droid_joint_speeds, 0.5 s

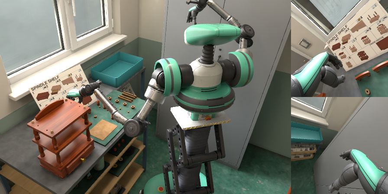R joints 113 37 -74 79 -103 94 -140, 556 -169 571, 0 0 -100, 100 0 0, 96, tips 15 -12 123, 21 106 124, 4 106 125, -13 107 122, -28 104 102. L joints -18 28 53 110 20 -66 14, 300 675 210, 11 25 -96, -65 -72 -26, 26, tips 15 -26 124, 24 -68 125, 6 -67 125, -10 -40 66, -22 -39 59. Torso joints 366. Base. Camera -981 619 1112, 79 -24 -57, -27 -96 3

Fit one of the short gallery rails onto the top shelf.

[0.00, 0.00, 0.00, 0.00, 0.00, 0.00, 0.00, 0.00, 0.000, 0.000, 0.000, 0.000, 0.000, 0.000, 0.000, 0.000, 0.000, 0.000, 0.000, 0.000, 0.000, 0.000, 0.000, 0.19, 0.09, -0.26, -0.71, 0.21, 0.41, -0.22, 0.73, 0.000, 0.000, 0.000, 0.000, 0.000, 0.000, 0.000, 0.000, 0.000, 0.000, 0.000, 0.000, 0.000, 0.000, 0.000, 0.000, 0.000, 0.000, 0.000]
